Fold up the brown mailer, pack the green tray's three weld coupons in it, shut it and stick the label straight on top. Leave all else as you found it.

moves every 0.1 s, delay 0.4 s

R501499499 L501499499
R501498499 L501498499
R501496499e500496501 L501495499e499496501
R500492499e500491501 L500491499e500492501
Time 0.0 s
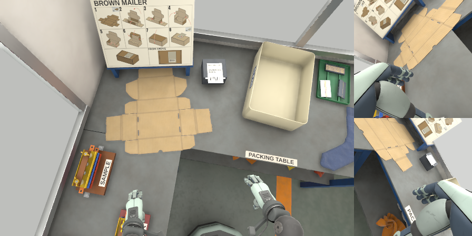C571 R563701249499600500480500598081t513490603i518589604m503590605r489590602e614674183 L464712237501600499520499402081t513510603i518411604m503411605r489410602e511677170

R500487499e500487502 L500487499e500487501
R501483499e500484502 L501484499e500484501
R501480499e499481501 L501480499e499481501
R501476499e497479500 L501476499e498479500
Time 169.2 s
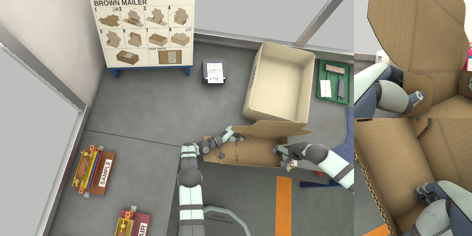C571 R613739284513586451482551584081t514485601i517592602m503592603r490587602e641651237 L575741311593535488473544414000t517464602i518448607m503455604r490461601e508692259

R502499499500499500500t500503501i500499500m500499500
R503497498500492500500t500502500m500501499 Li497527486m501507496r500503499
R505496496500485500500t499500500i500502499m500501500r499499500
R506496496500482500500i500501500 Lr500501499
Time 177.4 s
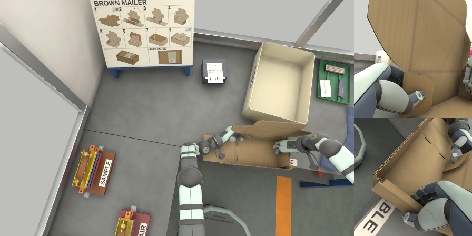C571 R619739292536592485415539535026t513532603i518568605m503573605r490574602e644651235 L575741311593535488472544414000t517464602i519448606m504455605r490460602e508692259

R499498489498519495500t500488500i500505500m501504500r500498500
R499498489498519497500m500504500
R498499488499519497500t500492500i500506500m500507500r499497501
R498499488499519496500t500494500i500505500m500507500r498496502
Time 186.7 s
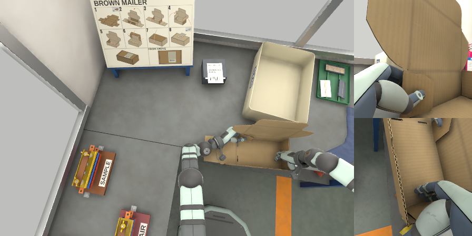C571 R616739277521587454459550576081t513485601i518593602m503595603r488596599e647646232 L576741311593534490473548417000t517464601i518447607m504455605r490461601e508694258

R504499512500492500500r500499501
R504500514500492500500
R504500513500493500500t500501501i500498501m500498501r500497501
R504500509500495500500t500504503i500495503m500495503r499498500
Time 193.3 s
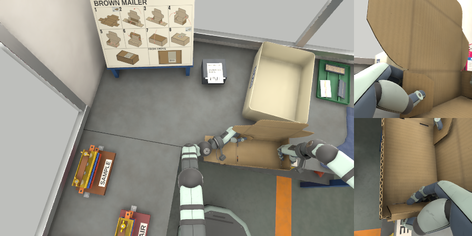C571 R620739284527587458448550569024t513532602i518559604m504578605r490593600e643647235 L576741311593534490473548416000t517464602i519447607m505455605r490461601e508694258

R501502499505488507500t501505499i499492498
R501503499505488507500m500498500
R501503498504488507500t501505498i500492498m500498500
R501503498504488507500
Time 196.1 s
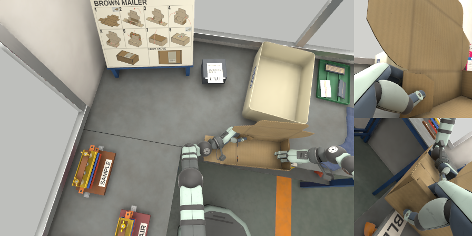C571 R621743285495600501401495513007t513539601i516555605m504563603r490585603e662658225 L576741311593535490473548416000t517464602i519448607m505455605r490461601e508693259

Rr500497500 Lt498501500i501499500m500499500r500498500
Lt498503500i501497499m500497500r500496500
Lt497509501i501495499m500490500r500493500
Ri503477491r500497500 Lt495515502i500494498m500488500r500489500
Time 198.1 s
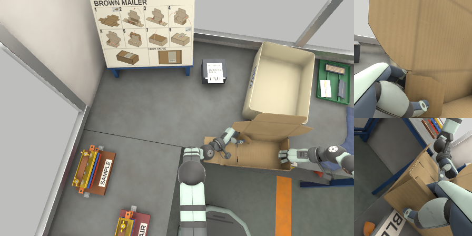C571 R621743286495600501401495514004t515540602i524554605m504559604r490562601e662658225 L574741311591542496487518402025t513480605i518442605m504442605r489442602e508672262

L468488493498496508500
L473487485497493507500t500499500
Ri498475489r501495499 L483482478498491507500t500499500
L493479474498490508500
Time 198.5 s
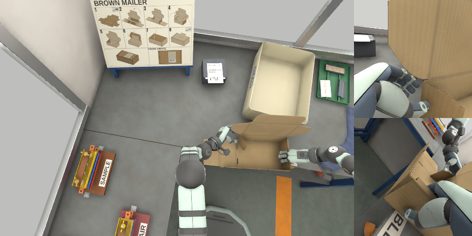C571 R621743285495600501401495513004t514540602i519555605m504559604r489559602e662658225 L560736311583556496491506401026t513481604i518442605m504442605r489441602e505656261

L502475473498490507500e520455480
L507474473498490507500
L509474473497491507500
L509475475497492506500
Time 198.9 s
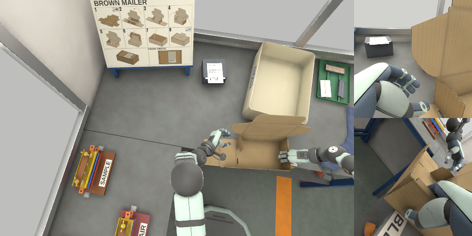C571 R621743285495600501401495513004t513540602i517555605m504559604r490559602e662658225 L554730303577564504503502400026t513480604i518442605m504442605r489441602e504639255

L505485485499495504500
L501495495
hold
hold
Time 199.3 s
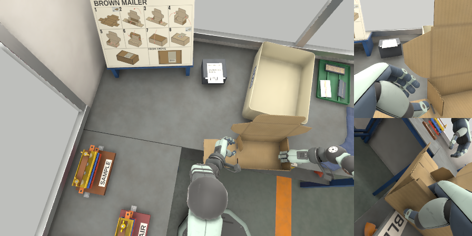C571 R621743285495600501401495513004t513540602i517555605m504559604r490558602e662658225 L557719291569571512517500401026t513480604i518442605m504442605r489441602e517620243

R499504499500501499500 L503501500501502503500t500503500i500497500m500497500r500498500
R499504499500502500500 L506501500502504507500t500506500i500494500m500494500r500494500
R499504500500503500500 L508501500502504509500t500509500i500491500m500491500r500491500
R499504500500503499500 L508501500502504509500t500511500i500490500m500490500r500489500
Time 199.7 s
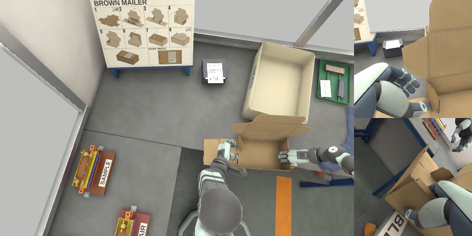C571 R621743285495600501401495513004t513540602i517555605m504559604r490558602e662658225 L557718290568572513518500402026t513480604i518442605m504442605r489441602e519619240

R499504499500503499500t504522487 L508501500502505508500t500511500i500489500m500489500r500489500
R499504499499503499500 L507502501502505508500t500512500i500489500m500489500r500489500
R499504500499504499500 L507502501502504509500t500512500i500489500m500489500r500489500e511500496
L507501500502504509500t500512500i500492501m500489500r500490500e505499498
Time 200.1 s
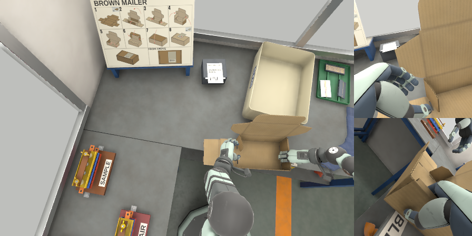C571 R621743285494600501401494516004t513540602i517555605m504559604r490559602e663658225 L560718290560579511512505401043t512488604i518432605m503433605r489432602e526617237

R499504499500503500500 L507501500502505508500t500511499i500493500m500489500r501492500e505500498
R499504499500504500500 L507502500502505508500t500510497i500490497m500489498r500489498e505501499
L507502500502504508500t500511495i500488495m500489496r500488496e501501500
L507501501502504508500t500511494i500487493m500489494r500489495e499501501
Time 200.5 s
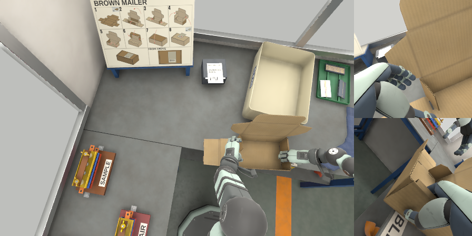C571 R621743285495600501402495520004t512540602i517554605m504559604r490559602e664658224 L563719291550586510504509400073t512504605i518418605m503418605r489418602e530617235

L507502500502505509500t501510494i500488493m500489494r500491495e500502502
L507502500502505509500t499510493i500489492m500489493r500492495e504502500
Rt506522487r500494498 L507502500502504508500t499508494i500491494m500492494r500492494e505503501
L507502500502504508500i500495496m500495496r500493495e503503502
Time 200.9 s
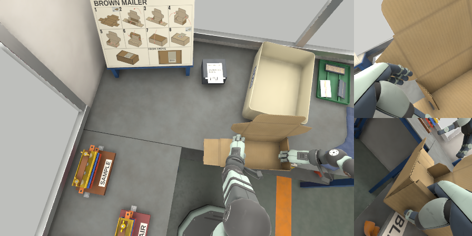C571 R621743284494600501403494522005t512540602i517554605m504559604r490560602e665658223 L566720291539591509496512401081t512517600i518405601m503405602r489404599e531617235

L506503501502504507500t501503497e502504503
L505505501502504506500t501501499r500498498e503506505
L505510502501502504500e501510510
L505513504e501513513
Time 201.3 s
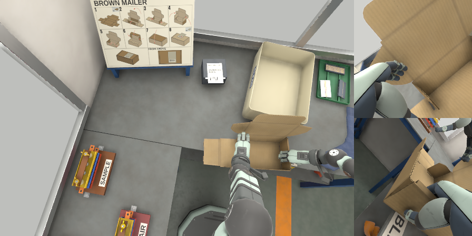C571 R621743284494600501403494522005t512540602i517554605m504559604r490560602e665658223 L569721291528596510487514402081t512527593i518394593m503393594r489394592e533617235

L503509503
L501503501
hold
hold
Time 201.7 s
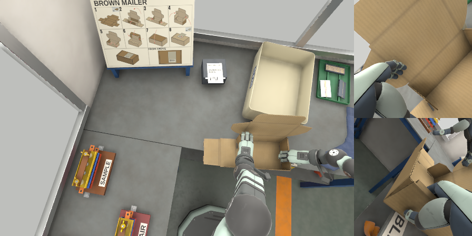C571 R621743285494600501403494522005t512539602i517554605m504559604r490560602e665658223 L572726292522597510483514402081t513528592i518393592m503393594r489392590e533621238

hold
L497502493500498497500
Rt507522487 L495504488500497494500
L495505489500497495500
L497506494500498497500
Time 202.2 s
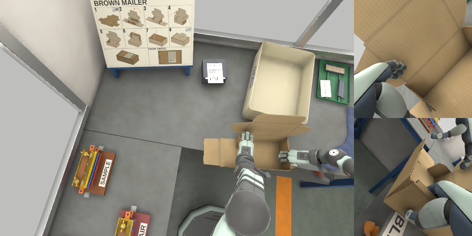C571 R620743285494600501403494522005t512539602i517554605m504559604r490560602e665658223 L572726292522597510483514402081t513528592i518393592m503393594r489392590e534622239

L499510497
L499513499
L499511499
L499506499
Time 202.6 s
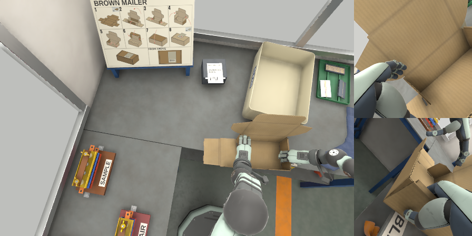C571 R620743285494600501403494523005t512539602i517554605m504559604r490560602e665658223 L571729288528595511488515402081t513528592i518393592m503393594r489392590e533623240

L499505499
L499505500i500501501m500502501r500501501
Li500504504m500505504r500505504
L499501501t499500500i500504504
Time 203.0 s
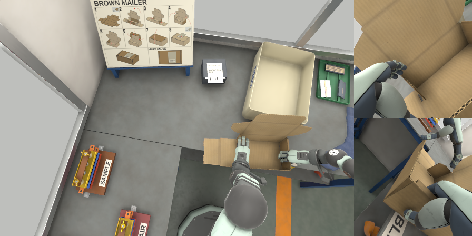C571 R620743285494600501403494522005t512539602i517554605m504559604r490560602e665658223 L571733288528595511488515402081t513529592i518393592m503393594r489392590e534626242

R500504500 Li500506504m500505504r500505504
L499500501i500508505m500505504r500505503
L498500501i500507504m500506503r500505503
Li500505503m500507504r500505503
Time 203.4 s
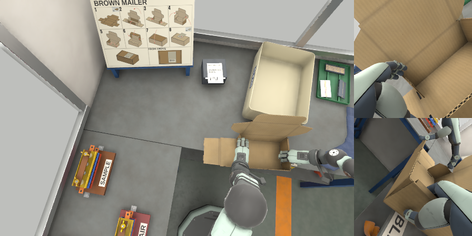C571 R621743285494600501403494523005t512539602i517554605m504559604r490560602e665658223 L570733288528595511488515402081t514529591i518397596m503397597r489397594e535627243

L499501501t499498501i500501500m500503500r500505504
Lt499495503i500501500m500503500r500504503
Lt499494504i500501501m500503501
hold
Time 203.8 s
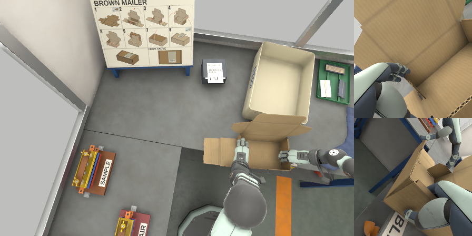C571 R621743285494600501403494522005t512539602i517554605m504559604r490560602e664658224 L570733288528595512488516402081t514529591i518404600m504399599r489403598e534626243

Li500502501m500504502r500501501
Rt507521488r499495498 Lt499495503i500504502m499506503r500504502
Lt500496502i500504501m499507503
Lt499496502i500503501m499507503r500503501
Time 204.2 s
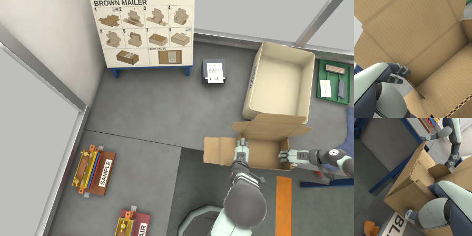C571 R621743285494600501403494523005t512539602i517554605m504559604r490559602e664658224 L570733289528595512488516402081t513525595i518405601m504399599r489406600e534626243

Lt499497501i500503501m499508503r500502500
Lt499497501r500502500
Rt507519490i500479491m500501500r501496499 Lt498497502i500502501m499508503
R500503499t506512495i500483494m500504501r501497499 L499501501t498500500i500496498m499504501r500495498
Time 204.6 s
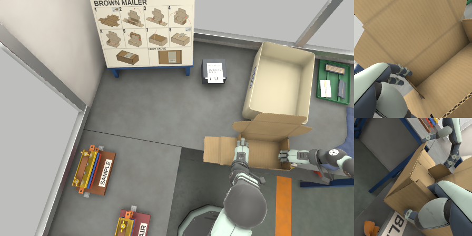C571 R620743285494600501403494523005t513539602i517554605m504559604r489559601e664658224 L570733289528595512488516402081t514520598i518410603m504399600r489409602e534626243

R500502499t504508497i499485495m500505501r500498500 L500500502t498506497i500487493m499497497r500488494
R500502498t503506498i498487496m500505501 L501500504497499501500t500510493i500482489m499494494r500485491
R500502498t502505498i499489496r500499500 L502500506496499502500t499509494i500486491m500493494r500485490
R500502498500500499500t502504499i499490497m500503500 Lt501505495m500494495
Rt501503499i499491497 Lm500497498
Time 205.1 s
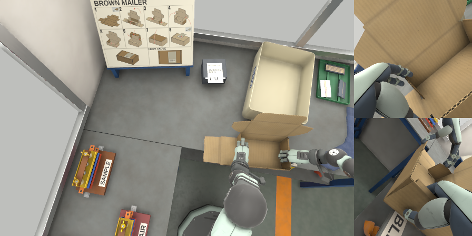C571 R620743285494600501403494523007t514539602i519554605m504561604r489559601e664658224 L570733289528595512488516402081t513519598i518409602m504399600r489408601e534626243

Rt501503499 L499501499i500499499
Rt501503499i500492498 L499504499
Rt501503499m500501500 L500505499
L500505499t499500501
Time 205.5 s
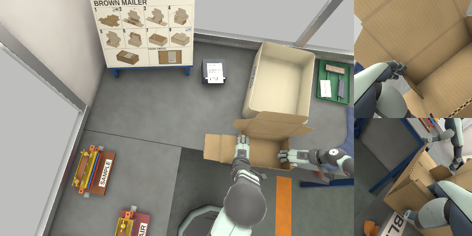C571 R621743285495600501403495523011t513537603i518554605m504566605r489559601e664658223 L571733291526596509489512401081t513529591i518393592m503392593r489391590e534626243

Rt501502499i499493498 Lt499499501
L499504499
hold
Lt498499501
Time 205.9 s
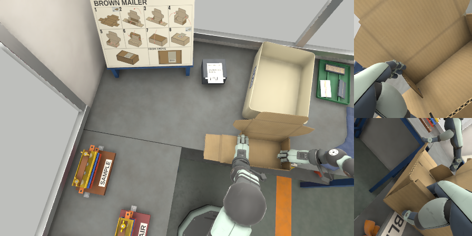C571 R621743285495600502403495523011t513536603i518554605m504567605r489559601e664658223 L571734291526596509489512401081t514530590i518392592m503391593r489391590e535627243

Li500502502m500502502r500503502
Lt499496503m500502501r500505503
Lt499495504i500503502r500505504
Lt499494504i500503501m500503501r500504503
hold
L499503499
hold
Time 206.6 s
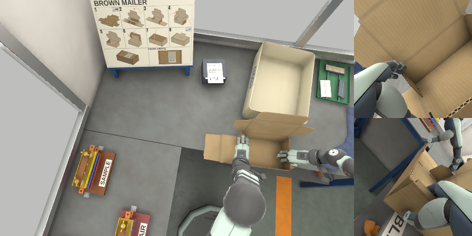C571 R620743285495600501403495523012t513536603i517554605m504568605r489559601e664658224 L571734291526596509489512401081t514530591i518394593m504391592r489395593e534627243

hold
hold
hold
hold
Ri500494498
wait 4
L499504499
hold
L499505498
L499505496
L500506495500500500500
L500506495
L500507495t499496502
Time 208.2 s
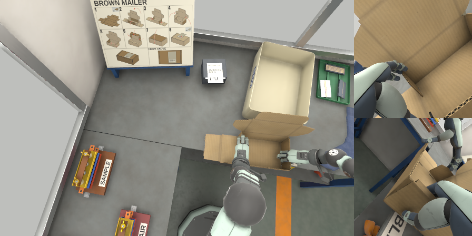C571 R620743285495600501403495523012t513536603i518554605m504568605r489559601e664658224 L571734290526596509489512401081t514528593i518396594m504391592r490397594e535627243

L500507495m499505503e498506506
Le496505506
hold
hold
